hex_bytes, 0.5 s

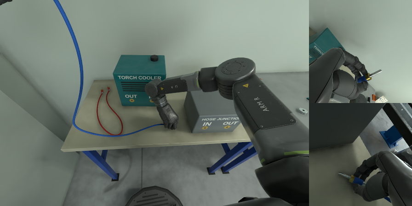R 85 544 357, 3 100 2, 63 0 -78, 9, tips 14 34 124, 24 58 126, 6 58 125, -10 40 62, -21 40 56. L -165 -32 233, 95 -9 28, 23 -36 -90, 10, tips 15 -33 124, 24 -57 125, 6 -59 125, -10 -43 56, -22 -41 51. Base. Head -9 46. Camera 562, 0 73 68, 100 0 0

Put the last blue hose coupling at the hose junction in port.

8018056F8800800800FFF8008008008008008008008008008018057D87F580B7E07FF806802800800800FFF800800800800800800800800800800800800800800800800800800800800
